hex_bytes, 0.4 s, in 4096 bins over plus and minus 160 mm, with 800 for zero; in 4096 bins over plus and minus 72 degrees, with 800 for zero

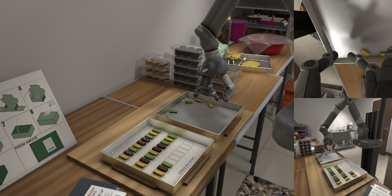R 310 509 1086, 25 96 -13, -56 26 79, 25, tips 0 -26 176, 30 119 162, 0 23 178, -30 124 157. Camera 608, 0 43 90, 100 1 0

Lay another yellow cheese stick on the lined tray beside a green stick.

66389C85281D80381BD478008008008007F9808800800800800800800
